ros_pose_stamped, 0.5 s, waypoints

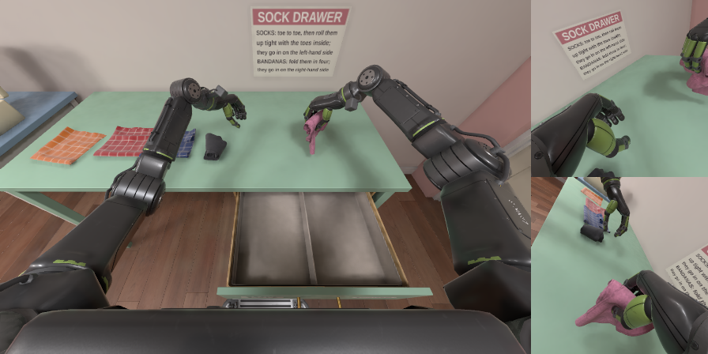R 651 -179 317, 6 9 -99, 52 85 10, 11, tips 15 38 123, 20 63 125, 4 63 125, -13 60 122, -28 59 109. L 683 96 319, 4 -37 -93, -92 36 -18, 29, tips 15 -25 124, 21 -69 125, 4 -69 126, -13 -70 122, -28 -71 109. Base. Head 0 52. Camera 100 -1 720, 61 0 -79, 0 -100 0
right_pose: {position: {x: 0.6506, y: -0.1789, z: 0.3170}, orientation: {x: 0.273, y: 0.961, z: 0.049, w: 0.016}}
right_gripper: {position: 0.0106}
right_thumb: {thumb_x: 0.0155, thumb_y: 0.0376, thumb_z: 0.1228}
right_index: {index_x: 0.0204, index_y: 0.0633, index_z: 0.1253}
right_middle: {middle_x: 0.0037, middle_y: 0.0630, middle_z: 0.1250}
right_ring: {ring_x: -0.0126, ring_y: 0.0600, ring_z: 0.1221}
right_little: {little_x: -0.0280, little_y: 0.0592, little_z: 0.1095}
left_pose: {position: {x: 0.6834, y: 0.0959, z: 0.3192}, orientation: {x: 0.540, y: -0.820, z: 0.168, w: 0.088}}
left_gripper: {position: 0.0292}
left_thumb: {thumb_x: 0.0146, thumb_y: -0.0248, thumb_z: 0.1242}
left_index: {index_x: 0.0215, index_y: -0.0687, index_z: 0.1251}
left_middle: {middle_x: 0.0040, middle_y: -0.0693, middle_z: 0.1256}
left_ring: {ring_x: -0.0127, ring_y: -0.0696, ring_z: 0.1216}
left_little: {little_x: -0.0277, little_y: -0.0714, little_z: 0.1092}
base: {forward: 0.0000, left: 0.0000, turn_left: 0.000}
head: {pan: 0.000, tilt: 0.907}

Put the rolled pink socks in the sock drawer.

right_pose: {position: {x: 0.5722, y: -0.1465, z: 0.3325}, orientation: {x: 0.220, y: 0.974, z: 0.061, w: 0.012}}
right_gripper: {position: 0.0000}
right_thumb: {thumb_x: 0.0185, thumb_y: 0.0655, thumb_z: 0.1098}
right_index: {index_x: 0.0199, index_y: 0.0442, index_z: 0.1183}
right_middle: {middle_x: 0.0043, middle_y: 0.0533, middle_z: 0.1210}
right_ring: {ring_x: -0.0123, ring_y: 0.0568, ring_z: 0.1211}
right_little: {little_x: -0.0279, little_y: 0.0589, little_z: 0.1094}
left_pose: {position: {x: 0.6834, y: 0.0957, z: 0.3194}, orientation: {x: 0.540, y: -0.820, z: 0.168, w: 0.088}}
left_thumb: {thumb_x: 0.0148, thumb_y: -0.0253, thumb_z: 0.1243}
left_index: {index_x: 0.0214, index_y: -0.0688, index_z: 0.1251}
left_middle: {middle_x: 0.0041, middle_y: -0.0685, middle_z: 0.1255}
left_little: {little_x: -0.0277, little_y: -0.0710, little_z: 0.1092}
